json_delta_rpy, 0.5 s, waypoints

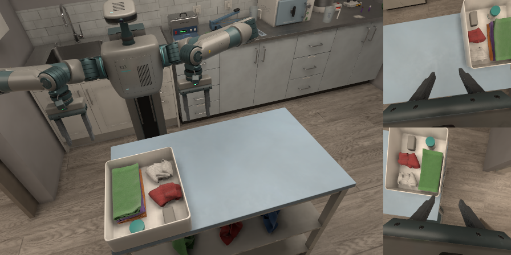R 557 -263 1116, 14 0 -99, 0 -100 0, 76. L 566 221 1112, 15 0 -99, -1 -100 0, 76. Base. Camera 1361 31 1761, -74 15 -66, 26 96 -7

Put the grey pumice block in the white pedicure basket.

{"right": {"position": {"x": 0.0, "y": -0.9, "z": -0.2}, "rotation": {"roll": -0.1, "pitch": -0.7, "yaw": 0.0}}, "left": {"position": {"x": -13.2, "y": 17.8, "z": 3.8}, "rotation": {"roll": 0.2, "pitch": 0.4, "yaw": 0.1}}, "base": {"forward": 0.0, "left": 0.4, "turn_left": 0.0}}
